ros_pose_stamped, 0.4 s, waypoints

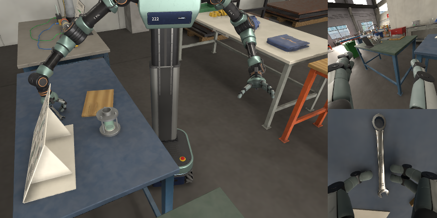R 245 -654 3, -11 11 -99, -61 77 15, 34, tips 0 -28 129, 12 23 131, -12 23 131. L 467 380 202, 91 -40 -7, -41 -87 -28, 126, tips 0 75 145, 12 -74 147, -12 -74 147. Base. Camera 1335 -159 808, -80 9 -60, 11 99 0
right_pose: {position: {x: 0.2447, y: -0.6537, z: 0.0027}, orientation: {x: 0.328, y: -0.941, z: -0.069, w: 0.032}}
right_gripper: {position: 0.0345}
right_thumb: {thumb_x: 0.0000, thumb_y: -0.0285, thumb_z: 0.1286}
right_index: {index_x: 0.0115, index_y: 0.0233, index_z: 0.1306}
right_middle: {middle_x: -0.0115, middle_y: 0.0229, middle_z: 0.1305}
left_pose: {position: {x: 0.4668, y: 0.3801, z: 0.2023}, orientation: {x: 0.688, y: -0.250, z: 0.680, w: 0.045}}
left_gripper: {position: 0.1261}
left_thumb: {thumb_x: 0.0000, thumb_y: 0.0751, thumb_z: 0.1454}
left_index: {index_x: 0.0115, index_y: -0.0741, index_z: 0.1465}
left_middle: {middle_x: -0.0115, middle_y: -0.0741, middle_z: 0.1465}
base: {forward: 0.0000, left: 0.0000, turn_left: 0.000}

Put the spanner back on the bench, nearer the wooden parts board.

right_pose: {position: {x: 0.2454, y: -0.6566, z: 0.0284}, orientation: {x: 0.328, y: -0.941, z: -0.071, w: 0.033}}
right_gripper: {position: 0.0337}
right_thumb: {thumb_x: 0.0000, thumb_y: -0.0260, thumb_z: 0.1294}
right_index: {index_x: 0.0115, index_y: 0.0235, index_z: 0.1303}
right_middle: {middle_x: -0.0115, middle_y: 0.0231, middle_z: 0.1305}
left_pose: {position: {x: 0.4674, y: 0.3793, z: 0.2024}, orientation: {x: 0.688, y: -0.250, z: 0.680, w: 0.045}}
base: {forward: 0.0000, left: -0.0002, turn_left: 0.000}
